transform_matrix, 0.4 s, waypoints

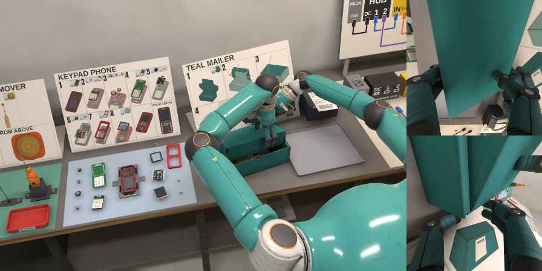R 672 -30 59, -2 82 -57, -1 57 82, 25, tips 0 -21 145, 12 20 147, -12 21 147. L 560 6 114, 11 -4 -99, 99 -3 11, 71, tips 0 42 145, 12 -46 146, -12 -46 147. Base. Camera -320 522 1096, 68 -23 -69, -38 -92 -6
right matrix: -1.000 -0.013 -0.022 0.672 -0.026 0.566 0.824 -0.030 0.002 0.824 -0.566 0.059; gripper: 0.025; thumb: 0.000 -0.021 0.145; index: 0.012 0.020 0.147; middle: -0.012 0.021 0.147
left matrix: 0.037 0.993 0.111 0.560 0.999 -0.033 -0.037 0.006 -0.033 0.113 -0.993 0.114; gripper: 0.071; thumb: 0.000 0.042 0.145; index: 0.012 -0.046 0.146; middle: -0.012 -0.046 0.147
base: 0.000 0.000 0.000

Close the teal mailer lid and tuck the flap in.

right matrix: -1.000 -0.014 -0.023 0.672 -0.027 0.566 0.824 -0.030 0.001 0.824 -0.566 0.058; middle: -0.012 0.020 0.147
left matrix: 0.029 0.998 0.059 0.544 1.000 -0.030 0.006 0.008 0.008 0.059 -0.998 0.101; gripper: 0.072; thumb: 0.000 0.044 0.146; index: 0.012 -0.047 0.146; middle: -0.012 -0.044 0.147
